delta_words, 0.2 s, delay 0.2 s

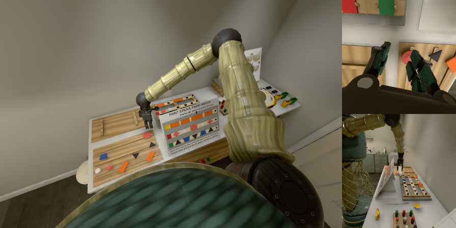R -159 722 522, 0 100 0, 15 0 -99, 48. Base. Head -27 50. Camera 819, 0 76 65, 100 0 0

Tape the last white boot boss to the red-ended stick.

R left 54 near 95 cw 30 B500500500
